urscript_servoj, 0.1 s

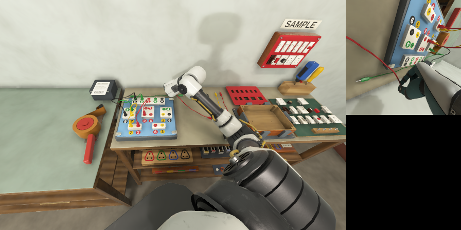R joints 16 47 111 49 -69 -98, 554 -431 108, 77 -43 -47, 13 83 -55, 0, tips 15 38 124, 16 54 125, 7 45 65, -10 42 58, -22 41 53. Torso joints 284. Base. Head -38 46. Camera 95 -55 578, 48 -42 -77, -61 -79 5
servoj([0.2714, 0.8258, 1.9372, 0.8557, -1.2040, -1.7188])
rq_move(255)
set_thumb([0.015, 0.038, 0.124])
set_index([0.016, 0.054, 0.125])
set_middle([0.007, 0.045, 0.065])
set_ring([-0.010, 0.042, 0.058])
set_little([-0.022, 0.041, 0.053])
set_torso([0.284])
set_base([0.000, 0.000, 0.0000])
set_head([-0.6623, 0.8060])

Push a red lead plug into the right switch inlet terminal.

servoj([0.4067, 0.7977, 1.7589, 1.0890, -1.2784, -1.7472])
set_thumb([0.016, 0.044, 0.122])
set_index([0.017, 0.049, 0.124])
set_ring([-0.010, 0.042, 0.059])
set_little([-0.021, 0.041, 0.053])
set_base([0.000, 0.000, 0.0002])
